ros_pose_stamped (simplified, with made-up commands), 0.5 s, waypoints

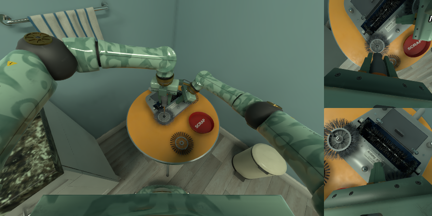R 610 -102 811, 3 52 -85, 99 13 11, 0. L 508 -14 938, 2 -2 -100, -23 -97 1, 32. Base. Head 0 52. Camera 152 0 1334, 62 0 -79, 0 -100 0
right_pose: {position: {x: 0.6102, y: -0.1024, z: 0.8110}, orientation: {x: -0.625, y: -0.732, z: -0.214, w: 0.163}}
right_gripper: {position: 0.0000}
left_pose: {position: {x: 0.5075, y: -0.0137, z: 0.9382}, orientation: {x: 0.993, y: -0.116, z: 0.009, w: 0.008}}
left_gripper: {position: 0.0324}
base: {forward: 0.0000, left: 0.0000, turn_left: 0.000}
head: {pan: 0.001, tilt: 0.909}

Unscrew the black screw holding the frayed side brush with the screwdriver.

right_pose: {position: {x: 0.6102, y: -0.1023, z: 0.8031}, orientation: {x: -0.626, y: -0.733, z: -0.213, w: 0.160}}
left_pose: {position: {x: 0.5055, y: -0.0177, z: 0.9362}, orientation: {x: 0.769, y: -0.639, z: 0.002, w: 0.012}}
left_gripper: {position: 0.0000}
base: {forward: 0.0002, left: -0.0002, turn_left: 0.000}
